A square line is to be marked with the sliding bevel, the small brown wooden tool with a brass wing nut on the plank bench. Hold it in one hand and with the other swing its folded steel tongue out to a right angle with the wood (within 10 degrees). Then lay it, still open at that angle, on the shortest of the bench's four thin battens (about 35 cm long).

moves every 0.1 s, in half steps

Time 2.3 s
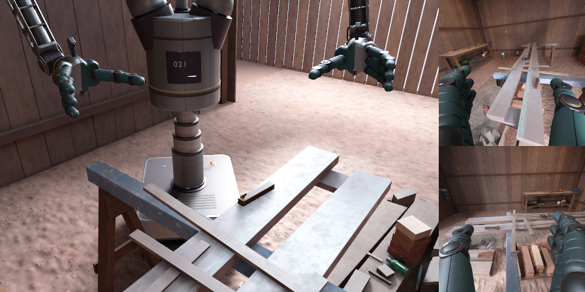C526 R413585517572508432431502427202t500381732i537616735m500616735r463616735e319473600 L609580545462512408409509540202t500620732i537383734m500383734r463383734e619464657

R498498502 L498496502
Ri500504499r500504499
Ri500517493r500517493
Ri500527487r500527487
Ri500531483r500531483
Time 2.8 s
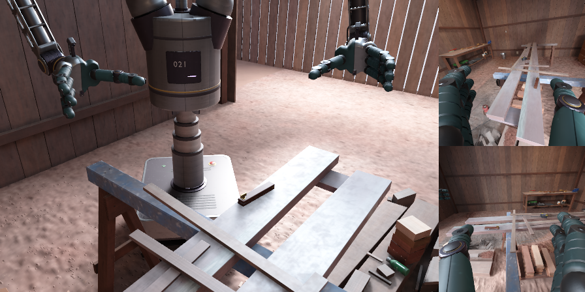C526 R413585517572508432431502427202t500381732i537633728m500616735r463633728e319473600 L608580545462512408409509540202t500620732i537383734m500383734r463383734e619464657

Ri500522486r500522486
Ri500520485r500520485
Ri500513489r500513489
hold
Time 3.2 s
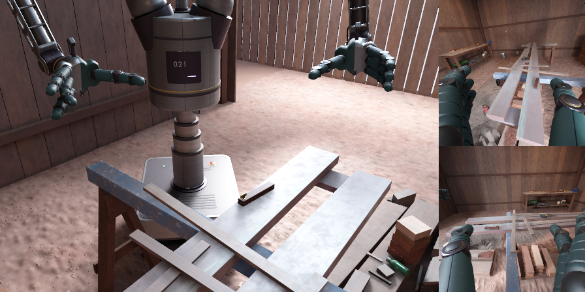C526 R413585517572508432431502427202t500380732i537661709m500616735r463661709e319473600 L608580545462512408409509540202t500620732i537383734m500383734r463383734e619464657

Ri500503497r500503497
Li500497499r500497499
Li500483493r500483493
Li500472487r500472487
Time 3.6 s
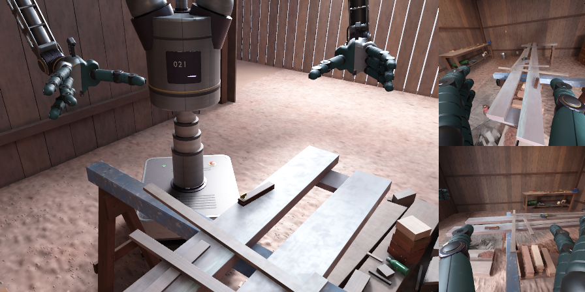C526 R413585517572508432431502427202t500381732i537664707m500616735r463664707e319473600 L609580545462512408409509540202t500620732i537378733m500383734r463378733e619464657

Li500463478r500463478
Li500474482r500474482
Li500481485r500481485
hold
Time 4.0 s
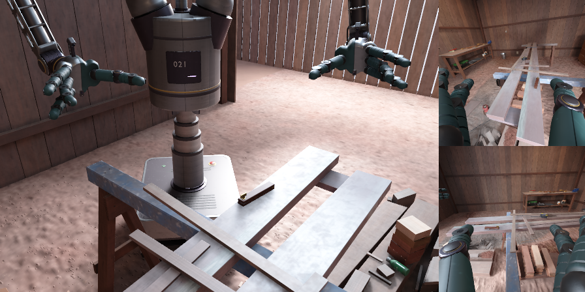C526 R413585517572508432431502427202t500381732i537664707m500616735r463664707e319473600 L609580545462512408409509540202t500620732i537341710m500383734r463341710e619464658

Li500495496r500495496
Lt500499500m500501500
Rt500506500m500494500 L491496493499506494500t500494500m500506500
Rt500512500m500489500 L477496482499518484500t500489500m500512500
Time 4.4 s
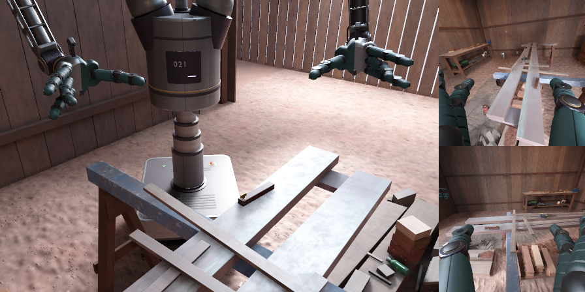C526 R413585517572508432431502427202t500382732i537664707m500615735r463664707e319473600 L608580545461512409409510541202t500617732i537336706m500386735r463336706e619464657

Rt500511500m500489500 L467496469498526476500t500489500m500512500
Rt500509499m500489499 L463496465498530472500t500491500m500511500
Rt500507499m500489499 L463496465498528472500t500493500m500511500
Rt500506500m500489500 L463494467500528472500t500494500m500511500
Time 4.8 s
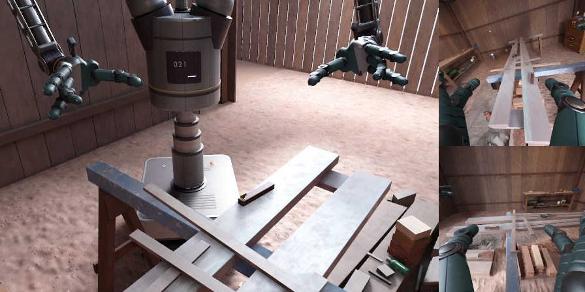C526 R413585517572508432431502427174t500396732i537664707m500598734r463664707e319473599 L601580538447519418422526557175t500605733i537336706m500402735r463336706e617463649

R498496504t500507500m500488500 L461494468500528474500t500494499m500511499
Rt500507500m500487500 L461494466500528474500t500493499m500511500
Rt500508500m500488500 L463496467500526472500t500492499m500512500
Rt500508500m500488500 L463496467498526472500t500491500m500513500
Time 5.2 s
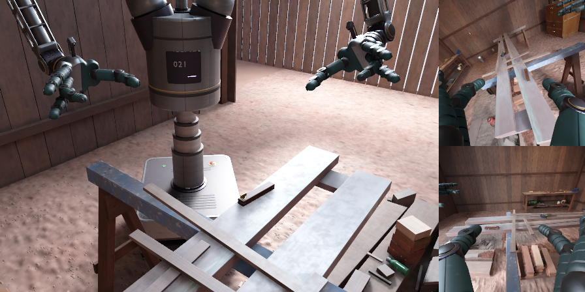C526 R413585517572508431431502428150t500404732i537664707m500583734r463664707e319473600 L593580532436530429441540570152t500596732i537336706m500416735r463336706e613460641

Rt500509499m500488500 L463496467498526472500t500491500m500512500
Rt500509500m500488500 L461494466500528474500t500491500m500512500
Rt500509500m500488500 L461494465500528472500t500491500m500512500
Rt500510500m500488500 L459494464500528472500t500490500m500512500
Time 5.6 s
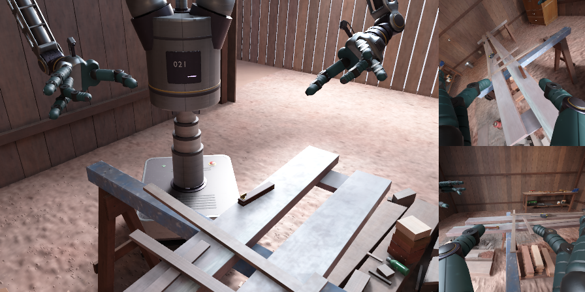C526 R413585517572508431431502428126t500414732i537664707m500568734r463664707e319473600 L586581525430542442464549579127t500586732i537336706m500432734r463336706e607456632

Rt500510500m500488500 L459494466498526472500t500490500m500512500
Rt500511500m500488500 L461494466498526472500t500489500m500512500
Rt500511500m500488500 L461494468498528474500t500489500m500512500
Rt500510500m500488493 L459494466500528474500t500490500m500512494
